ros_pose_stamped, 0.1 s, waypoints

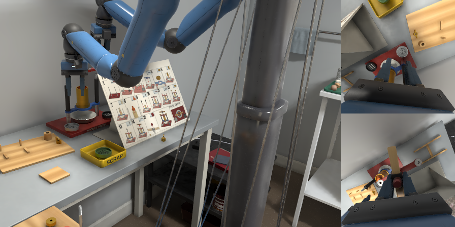R 623 -23 301, 19 -7 -98, -33 -94 1, 27. L 557 167 183, 1 0 -100, 63 78 0, 38. Base. Camera -467 909 595, 56 -74 -37, -78 -62 6
right_pose: {position: {x: 0.6234, y: -0.0234, z: 0.3010}, orientation: {x: 0.980, y: -0.167, z: 0.103, w: 0.021}}
right_gripper: {position: 0.0274}
left_pose: {position: {x: 0.5571, y: 0.1667, z: 0.1827}, orientation: {x: 0.332, y: 0.943, z: -0.001, w: 0.003}}
left_gripper: {position: 0.0375}
base: {forward: 0.0000, left: 0.0000, turn_left: 0.000}

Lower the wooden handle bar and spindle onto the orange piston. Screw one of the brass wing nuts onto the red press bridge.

right_pose: {position: {x: 0.6306, y: 0.0653, z: 0.2979}, orientation: {x: 0.980, y: -0.167, z: 0.108, w: 0.013}}
right_gripper: {position: 0.0000}
left_pose: {position: {x: 0.5401, y: 0.2346, z: 0.1071}, orientation: {x: 0.288, y: 0.958, z: 0.000, w: 0.001}}
base: {forward: 0.0003, left: 0.0000, turn_left: 0.000}
